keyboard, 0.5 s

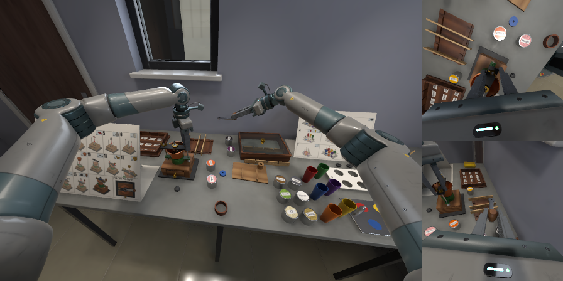R 131 371 701, -72 57 39, 48 0 88, 27. L -124 455 543, 0 100 0, 44 0 -90, 38. Base. Camera 640, 0 62 79, 100 0 0

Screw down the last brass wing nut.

R> x27 L> q62
